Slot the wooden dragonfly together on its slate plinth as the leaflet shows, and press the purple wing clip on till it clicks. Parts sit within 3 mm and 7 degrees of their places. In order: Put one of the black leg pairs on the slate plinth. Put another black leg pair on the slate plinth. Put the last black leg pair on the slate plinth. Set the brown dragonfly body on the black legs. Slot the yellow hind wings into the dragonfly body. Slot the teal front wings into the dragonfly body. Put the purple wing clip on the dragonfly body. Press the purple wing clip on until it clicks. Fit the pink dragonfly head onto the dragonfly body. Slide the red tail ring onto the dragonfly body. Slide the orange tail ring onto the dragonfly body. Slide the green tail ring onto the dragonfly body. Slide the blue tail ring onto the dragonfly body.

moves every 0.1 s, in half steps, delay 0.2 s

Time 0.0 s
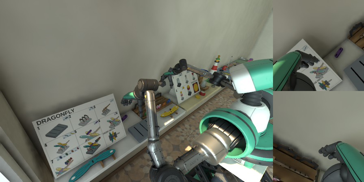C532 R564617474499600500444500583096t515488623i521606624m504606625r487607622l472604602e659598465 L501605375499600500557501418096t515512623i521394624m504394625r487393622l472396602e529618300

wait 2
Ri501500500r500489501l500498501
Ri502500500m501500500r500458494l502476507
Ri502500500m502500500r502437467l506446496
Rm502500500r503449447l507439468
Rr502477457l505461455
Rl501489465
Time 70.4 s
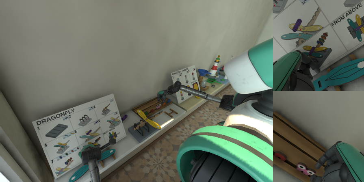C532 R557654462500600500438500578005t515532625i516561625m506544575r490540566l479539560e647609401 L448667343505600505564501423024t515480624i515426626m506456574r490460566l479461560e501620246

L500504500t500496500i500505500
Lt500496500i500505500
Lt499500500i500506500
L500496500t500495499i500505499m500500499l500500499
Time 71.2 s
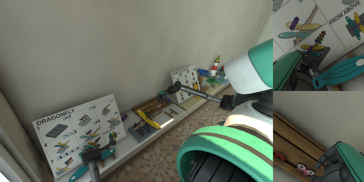C532 R557654461500600500438500578005t515532625i516561625m506544575r490540566l479539560e647609401 L449666343505600505561501421014t515474624i515434625m506456572r490460564l479461558e500620246

L547450531500534504500t501485496m500500497r500500497
L555456533501538505500m500500497r500500497
L560464536501538505500m500500497r500500497l500500498
L563470536500538504500
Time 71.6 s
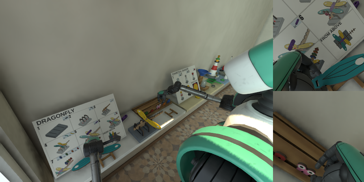C532 R557654461500600500438500578005t515532625i516561625m506544575r490540566l479539560e647609401 L457656349502600504541503409013t515473624i515434626m507456568r491460560l480461555e496616246

L565472535500538504500m500500497r500499498l500499498
L565472535501538505500
L567476536502538504500
L567478536502538504500m500499498r499499499l500499499
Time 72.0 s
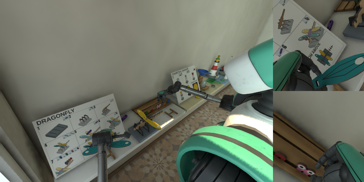C532 R557654461500600500438500578005t515532625i516561625m506544575r490540566l479539560e647609401 L471650357499600504515504401013t515473624i515434626m507456565r491459558l479460553e493615250

L567480536500536504500
L567482536500536504500
L568484539501538505500r500499499l500499499
L568484539501538505500
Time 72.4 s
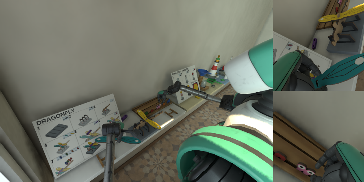C532 R557654461500600500438500578005t515532625i516561625m506544575r490540566l479539560e647609401 L485646365496600505488504401014t515473624i515434626m507455563r490459557l479459552e491617258

L565484539501538505500
L563486543502538504500
L562488549501536503500
L558488551500536504500
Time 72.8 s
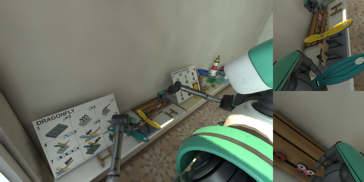C532 R557654461500600500438500578005t515532625i516561625m506544575r490540566l479539560e647609401 L498643373494600507460504408014t515473624i515434626m507455563r490458556l478458551e491618269

L555488556501538505500
L549490558501538505500
L543494561501536505500
L535496561501534505500
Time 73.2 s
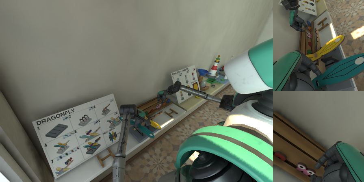C532 R557654462500600500438500578005t515532625i516561625m506544575r490540566l479539560e647609401 L510641385492599508437502422014t515473624i515434626m507455563r490458556l478458551e492618285

L526500551501526503500
L516502535501518503500
L507504516502510501500
L502500504
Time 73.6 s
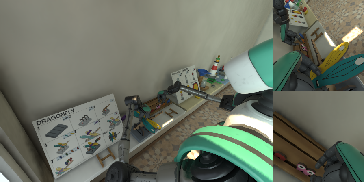C532 R557654462500600500438500578005t515532625i516561625m506544575r490540566l479539560e647609401 L515641396491599510423499436014t515473624i515434626m507455563r490458556l478458551e494616299

hold
hold
hold
hold
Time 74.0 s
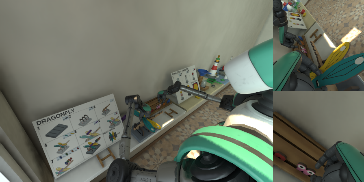C532 R557654461500600500438500578005t515532625i516561625m506544575r490540566l479539560e647609401 L516642397491599511422500438014t515473624i515434626m507455563r490458556l478458551e494615299

L494508494498498496500
L488516488497498493500
L490518489
L498514496498500499500
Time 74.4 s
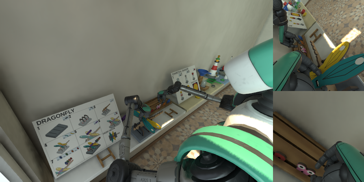C532 R557654462500600500438500578005t515532625i516561625m506544575r490540566l479539560e647609401 L515643396494599509422501437014t515473624i515434626m507455563r490458556l478458551e494616298

L501512498
L502512501
L500516500
L500516500
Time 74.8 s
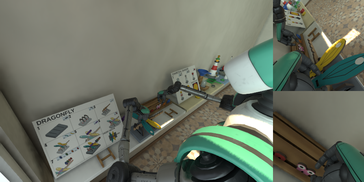C532 R557654462500600500438500578005t515532625i516561625m506544575r490540566l479539560e647609401 L514646395494599509422501437014t515473624i515434626m507455563r490458556l478458551e494617297

L501510498
hold
L500500500
hold
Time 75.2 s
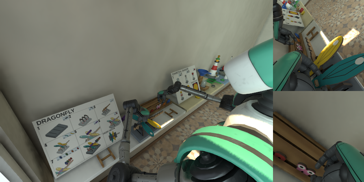C532 R557654461500600500438500578005t515532625i516561625m506544575r490540566l479539560e647609401 L514649395494599509422501437014t515473624i515434626m507455563r490458556l478458551e495617297

hold
hold
L498498499t500491498i501509498
L497498498t500498500i500502500
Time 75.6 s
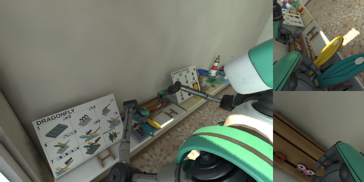C532 R557654462500600500438500578005t515532625i516561625m506544575r490540566l479539560e647609401 L514649395494599509422501437014t515473624i515434626m507455563r490458556l478458551e495617297

Lt500501500i500499500
L499496497t500502500i500499500
L499482497t500502500i500498500
L497466501500498500500t500499500i500501500
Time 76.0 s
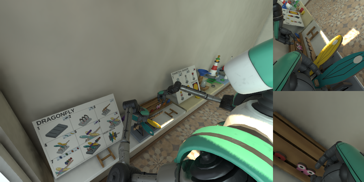C532 R557654462500600500438500578005t515532625i516561625m506544575r490540566l479539560e647609401 L514648395494599509422501437017t515475624i515432626m507455563r490458556l478458551e495617296

L492462509501490498500t500502500i500497500m500500501
L485470521499480497500t500501500m500501505r500501502l500500503
L476476532499470497500i500498500m500500506r500502506l500501503
L467478539499464497500m500500506r500501505l501502506
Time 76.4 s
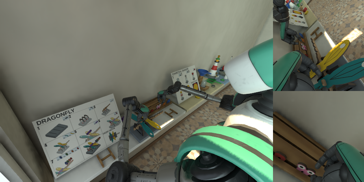C532 R557654461500600500438500578005t515532625i516561625m506544575r490540566l479539560e647609401 L512642396495600508427502432019t515477624i515430626m507456565r490458557l478458552e494616298

L463482541499462497500m500500506l500501503
L463486541498462499500m500501504r500500502l500500503
L464490544500462500500m500501503r500500502l500500502
L464494544501462498500r500500502
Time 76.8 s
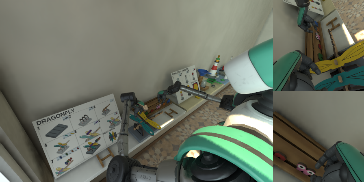C532 R557654462500600500438500578005t515532625i516561625m506544575r490540566l479539560e647609401 L505638405495600506448502415019t515477624i515429626m507456572r490459562l478460557e494613303

L464496544501462498500r500500502
L464498544501462498500m500499501r500500502l500501501
L464502544501462498500r500500502
L462508543498460499500
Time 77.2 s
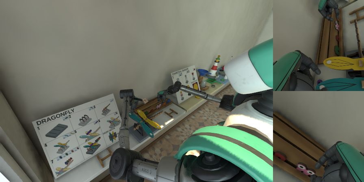C532 R557654461500600500438500578005t515532625i516561625m506544575r490540566l479539560e647609401 L497637414495600504473503404019t515477624i515429626m507457574r490460565l478460558e496611309

L464514544498460499500l501500501
L465518542501462498500
L467524539501462498500
L469532535500462500500
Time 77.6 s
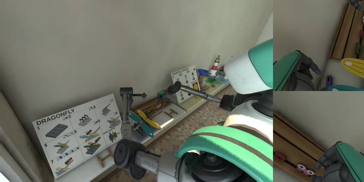C532 R557654462500600500438500578005t515532625i516561625m506544575r490540566l479539560e647609401 L489640423497600502502502400019t515477624i515429626m507456574r490460566l479461560e499608316

L474538531500462500500
L477544526500462500500
L482550522500462500500
L487552518500462500500
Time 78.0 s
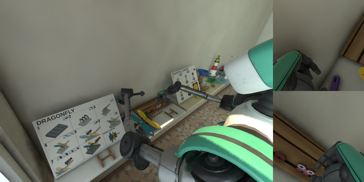C532 R557654462500600500438500578005t515532625i516561625m506544575r490540566l479539560e647609401 L484648429498600500529501404019t515477624i515429626m507456574r490460566l479461560e504606323

L491554511501462498500
L494552506501466498500e517490518
L499542502500472500500e511486516
L497528501500480500500e509488512
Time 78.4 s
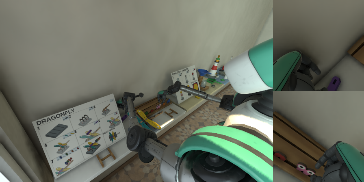C532 R557654462500600500438500578005t515532625i516561625m506544575r490540566l479539560e647609401 L482659432500600500553500415019t515477624i515429626m507456574r490460566l479461560e509604328

L498514499500490500500i500500499
L498506499
hold
Li500497500
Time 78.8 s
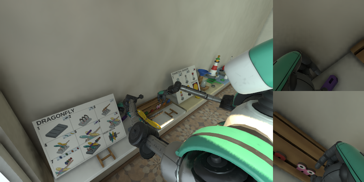C532 R557654461500600500438500578005t515532625i516561625m506544575r490540566l479539560e647609401 L481663432500600500561500421018t515477624i515431625m507456574r490460566l479461560e511602329

hold
Li499496501
hold
Li499496501
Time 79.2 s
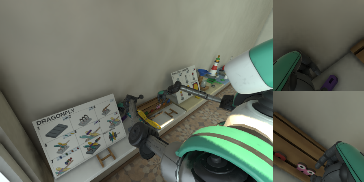C532 R557654461500600500438500578005t515532625i516561625m506544575r490540566l479539560e647609401 L481663432500600500561500421018t515477624i515431625m507456574r490460566l479461560e511602329

Li500497500
hold
hold
hold
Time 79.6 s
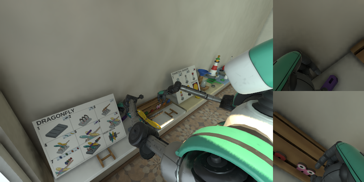C532 R557654461500600500438500578005t515532625i516561625m506544575r490540566l479539560e647609401 L481663432500600500561500421019t515477624i515430626m507456574r490460566l479461560e511602329

Li499496500
hold
hold
hold
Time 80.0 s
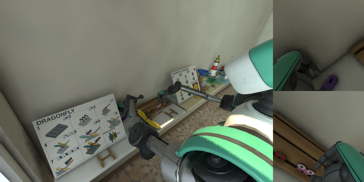C532 R557654461500600500438500578005t515532625i516561625m506544575r490540566l479539560e647609401 L481663432500600500561500421019t515477624i515430625m507456574r490460566l479461560e511603329

hold
hold
hold
hold
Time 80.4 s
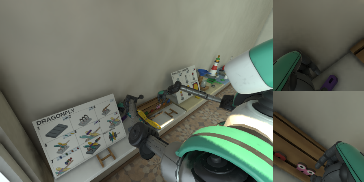C532 R557654461500600500438500578005t515532625i516561625m506544575r490540566l479539560e647609401 L481663432500600500561500421019t515477624i515429625m507456574r490460566l479461560e511603329

hold
Li500496500
L499500502501498498500
L497502501502494497500
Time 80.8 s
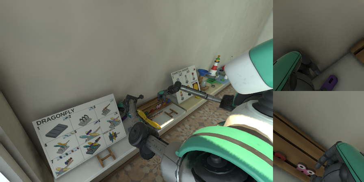C532 R557654461500600500438500578005t515532625i516561625m506544575r490540566l479539560e647609401 L481663432500600500561500421019t515477624i515430625m507456574r490460566l479461560e511603329

L498504499504488493500
L496508495509482489500e487506490
L494512494511476486500e486508485
L495512492514472485500
